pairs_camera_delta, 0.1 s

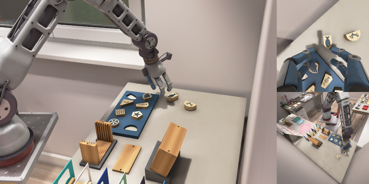R 97 -19 1362, 29 71 64, 51 45 -73, 43, tips 19 -30 147, 18 30 147, -18 29 147, -18 -30 147. Base. Camera 785, -6 -85 -53

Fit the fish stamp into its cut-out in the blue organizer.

position x=+44 y=+0 z=+12 rotation rx=+1.6 ry=+0.5 rz=-4.8 grip=+1 thumb thumb_x=+0 thumb_y=+0 thumb_z=+0 index index_x=+0 index_y=+0 index_z=+0 middle middle_x=+0 middle_y=+0 middle_z=+0 ring ring_x=+0 ring_y=+0 ring_z=+0
